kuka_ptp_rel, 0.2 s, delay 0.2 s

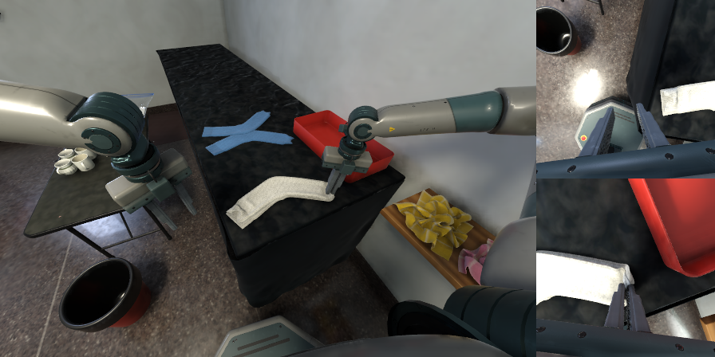R joints 111 62 -124 122 -89 68 -102, 501 -339 15, 3 7 -100, -37 -92 -8, 6. L joints 117 35 -110 133 101 -69 126, 436 118 122, 5 -6 -100, 54 -84 8, 43. Torso joints 547. Base. Head -14 46. Camera 132 -21 523, 67 -17 -72, -25 -97 0

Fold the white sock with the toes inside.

R: PTP_REL {A1 -0.03, A2 -0.07, A3 0.04, A4 -0.04, A5 0.01, A6 0.00, A7 0.03}
R: GRIP(6.8)
